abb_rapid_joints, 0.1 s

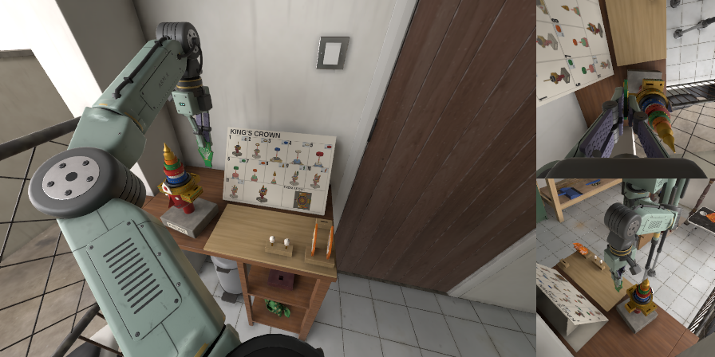R joints -59 112 72 62 -103 -115 98, 748 247 305, 0 0 -100, -96 29 0, 4. Torso joints 605. Camera 242 7 567, 79 7 -61, 8 -100 0
MoveAbsJ [-59.2,112.3,72.3,61.9,-103.1,-115.1,97.8], vmax, fine, tool0;
g_MoveTo 4.0;
Set_torso [604.9];

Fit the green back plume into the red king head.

MoveAbsJ [-58.5,111.6,73.1,57.6,-100.8,-115.1,103.0], vmax, fine, tool0;
g_MoveTo 0.1;
